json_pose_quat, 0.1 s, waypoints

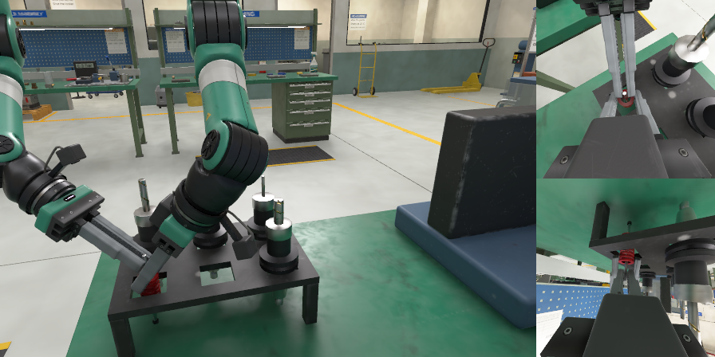R 255 115 135, 17 81 -57, -98 20 0, 7. L 258 125 108, -12 -59 -80, -98 20 0, 30. Base. Camera 667 319 426, -93 -3 -37, -3 100 -2
{"right": {"position": [0.255, 0.115, 0.135], "rotation": [0.360, -0.557, 0.687, 0.295], "gripper": 0.007}, "left": {"position": [0.258, 0.125, 0.108], "rotation": [0.245, 0.601, -0.735, 0.199], "gripper": 0.030}, "base": [0.000, 0.000, 0.000]}

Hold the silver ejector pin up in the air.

{"right": {"gripper": 0.000}, "left": {"position": [0.258, 0.126, 0.108], "rotation": [0.242, 0.600, -0.735, 0.201], "gripper": 0.000}}
